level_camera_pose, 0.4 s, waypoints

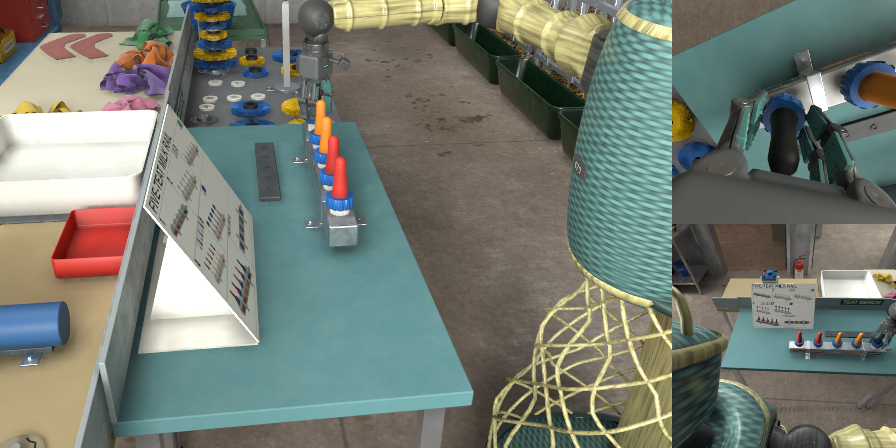R -42 599 1629, 0 100 0, -48 0 -88, 54. Base. Camera 717, 1 50 87, 100 -2 0
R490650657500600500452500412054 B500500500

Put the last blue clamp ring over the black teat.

R490650657500600500451500413048
